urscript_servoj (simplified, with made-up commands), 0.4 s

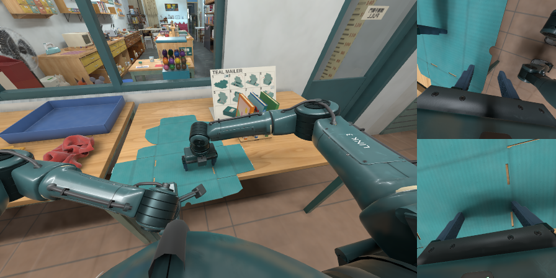R joints 85 22 -104 94 73 -71 73, 485 -54 17, 20 1 -98, 6 -100 0, 106. L joints 79 23 -104 134 47 -94 25, 321 53 41, 41 0 -91, -91 -2 -41, 53. Torso joints 336. Base. Head -11 41. Camera 111 -16 492, 74 -15 -66, -20 -98 0
right: servoj([1.4859, 0.3864, -1.8149, 1.6447, 1.2711, -1.2398, 1.2826])
right: rq_move(9)
left: servoj([1.3705, 0.4043, -1.8193, 2.3352, 0.8240, -1.6391, 0.4303])
left: rq_move(131)
set_torso([0.336])
set_base([0.000, 0.000, 0.0000])
set_head([-0.1990, 0.7191])

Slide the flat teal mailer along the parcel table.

right: servoj([1.4688, 0.4483, -1.8249, 1.6750, 1.2651, -1.2211, 1.2642])
left: servoj([1.3717, 0.4039, -1.8170, 2.3318, 0.8282, -1.6375, 0.4268])
set_base([0.000, 0.000, -0.0001])
set_head([-0.1979, 0.7187])
